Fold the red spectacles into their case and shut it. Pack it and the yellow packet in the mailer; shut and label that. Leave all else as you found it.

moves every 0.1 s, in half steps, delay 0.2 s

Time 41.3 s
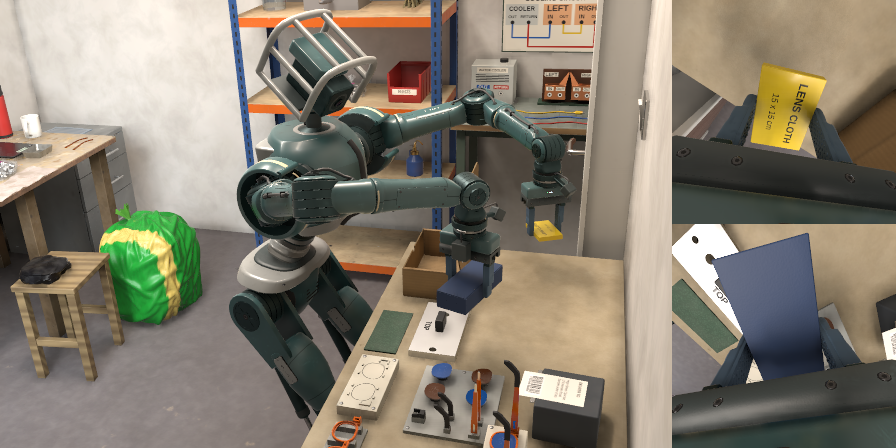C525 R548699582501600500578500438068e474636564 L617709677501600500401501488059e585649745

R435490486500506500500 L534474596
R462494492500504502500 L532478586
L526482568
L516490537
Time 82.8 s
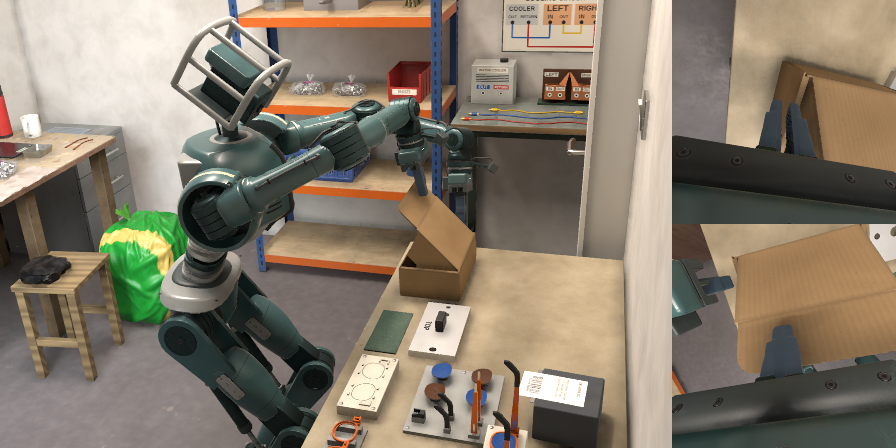C525 R542688684520598493467500406000e494631621 L569715698497594467469467411003e513660763

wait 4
R498502500
hold
hold
hold
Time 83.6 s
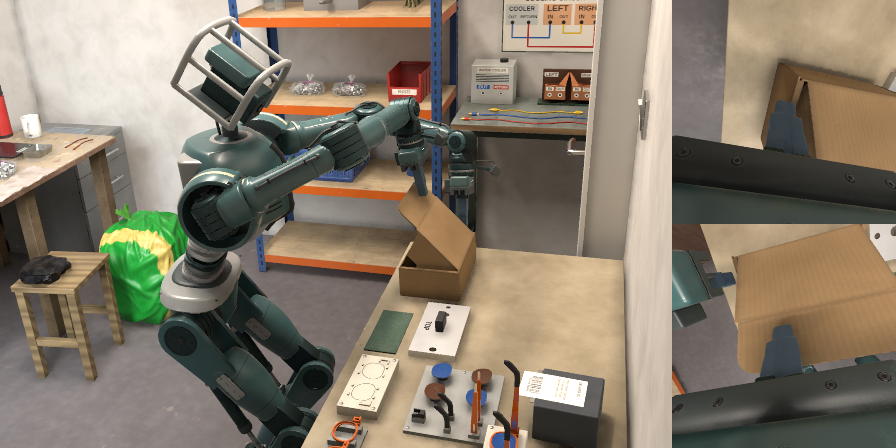C525 R541688684520598493467500406000e494631621 L569715697497594467469468411000e513660763

L501512490500504498500
R496502500 L501524480500506498500e507502482
R482514503 L501526484e507506484
R465528508500502500500 L500520494e500510498
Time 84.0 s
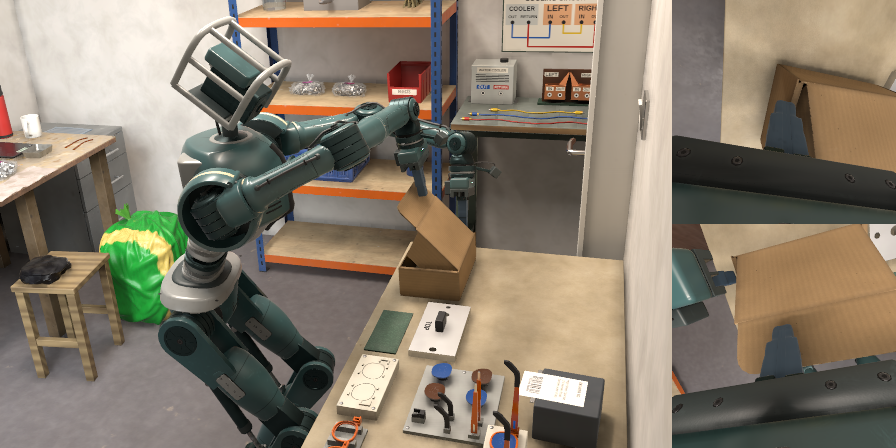C525 R541688684520598493467500406000e494631621 L569718695497594467467468411000e514661762

R459542511 L498522498e500512500
R461554511 Le500504498
R465562512
R471564510e508514507
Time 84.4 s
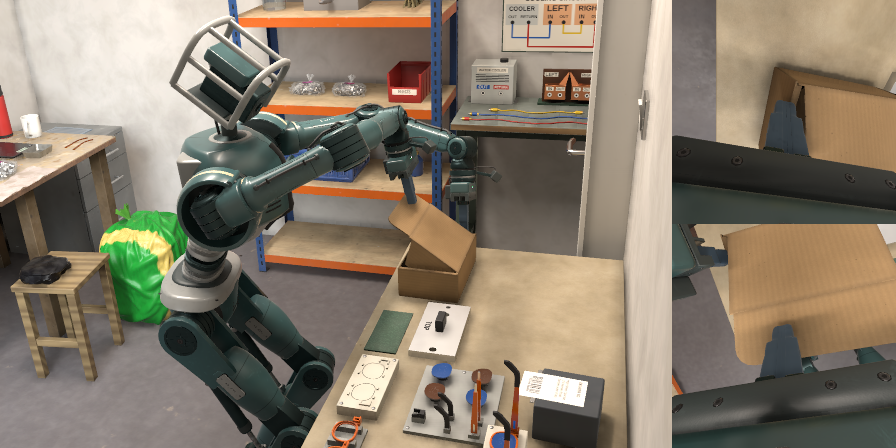C525 R533696686520598493466500406000e495632620 L570719695497594466467467412000e514661761

R479566509
R484566507
R486564507
R486558507
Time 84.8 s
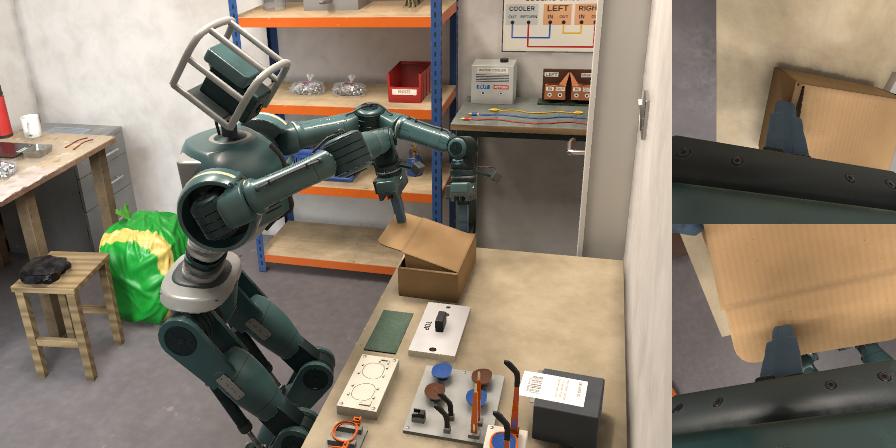C525 R527711688520598493466500406000e497637622 L570719695497594466467467412000e514660761

R484552507
R486550505
R492544503
R498542502
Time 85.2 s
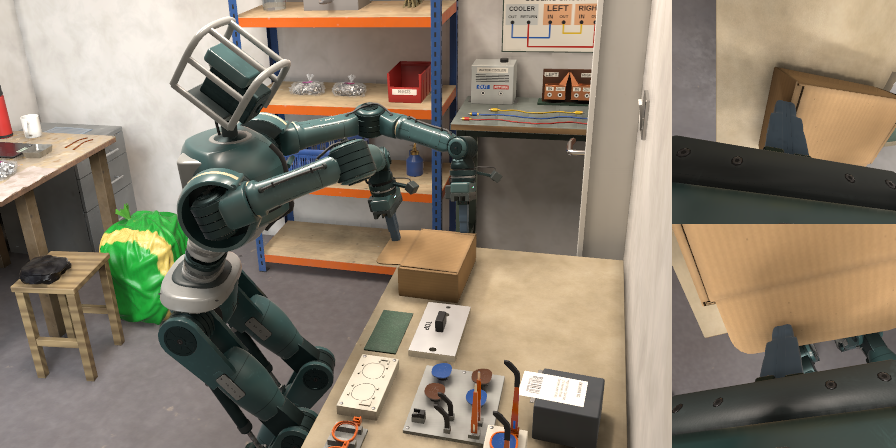C525 R524722690520598493466500406000e498641624 L570719695497594466467467412000e514660761

R508538497
R514530493
R512520493
R506510496
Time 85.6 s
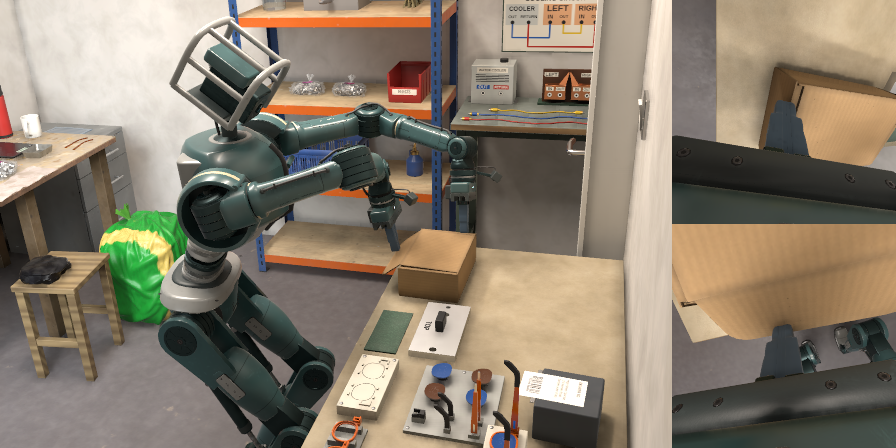C525 R524729690520598493466501406000e499645625 L570719695497594466467467412000e514660761

R494498502
R480486507
R469476512500502502500
R465472512502500506500
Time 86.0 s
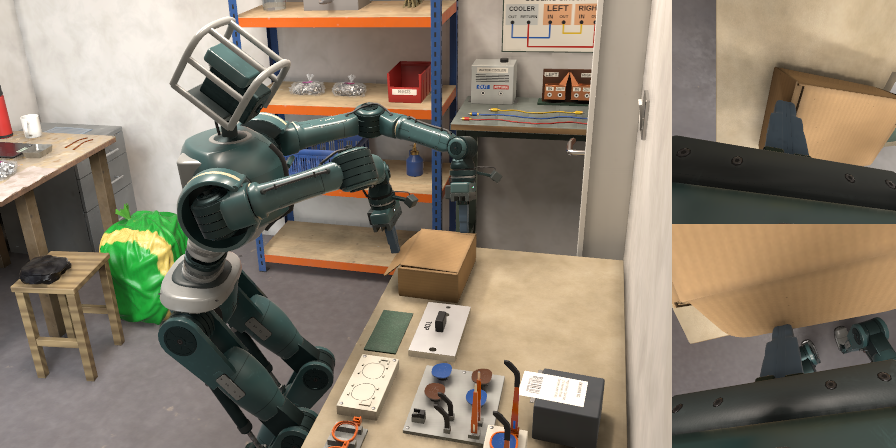C525 R522728690520598493466500406000e499644625 L570719695497594466467467412000e514660761

R473466510507500516500
R484464507509500523500
R492478503505500516500
hold
